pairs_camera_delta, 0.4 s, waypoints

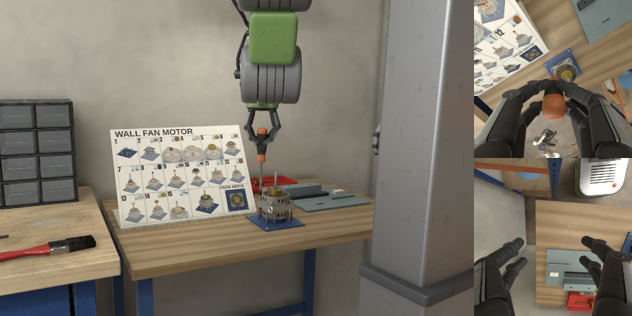R 490 -24 1318, -1 98 18, -87 8 -49, 90, tips 18 -53 146, 18 53 147, -18 53 147, -18 -53 147. L 72 -50 1235, -1 98 19, 99 4 -14, 7, tips 19 13 146, 18 -11 146, -18 -10 146, -18 12 146. Base. Camera 423, 1 -98 -19

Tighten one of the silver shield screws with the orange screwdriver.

R: position x=+0 y=+0 z=-1 grip=+1 thumb thumb_x=+0 thumb_y=+0 thumb_z=+0 index index_x=+0 index_y=+0 index_z=+0 middle middle_x=+0 middle_y=+1 middle_z=+0 ring ring_x=+0 ring_y=+0 ring_z=+0 | L: position x=-1 y=-1 z=-1 rotation rx=+0.4 ry=-49.5 rz=-9.4 grip=-7 thumb thumb_x=-1 thumb_y=-10 thumb_z=-4 index index_x=+2 index_y=+17 index_z=-8 middle middle_x=+2 middle_y=+18 middle_z=-9 ring ring_x=+2 ring_y=-21 ring_z=-10 | base forward=+0 left=+0 turn_left=+0.0
